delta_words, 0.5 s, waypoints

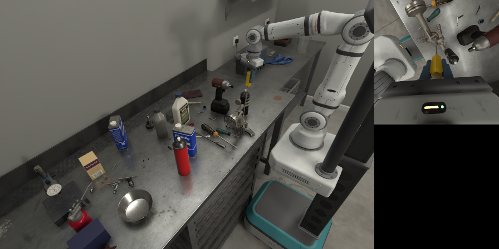R 274 542 985, -4 100 2, -48 -3 87, 25. Base. Camera 853, -6 64 77, 100 10 0

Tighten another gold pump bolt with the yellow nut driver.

R up 4 near 1 tipnear 1 cw 49 tipleft 1 close 10
